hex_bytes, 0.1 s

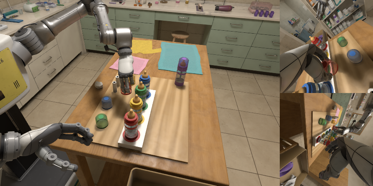R -157 444 263, 89 42 -19, 13 16 98, 78, tips 11 4 134, 24 98 135, 6 98 135, -12 99 132. L -53 516 663, 13 99 1, -6 0 100, 43, tips 14 -20 134, 26 -80 135, 7 -79 135, -10 -43 65. Base. Camera 1499, 1 64 77, 100 -2 0

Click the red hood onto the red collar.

8008008008008008003F38008008008008008008008008008008008007CF7517047D9809806BA3800800800800800800800800800800800800800800800
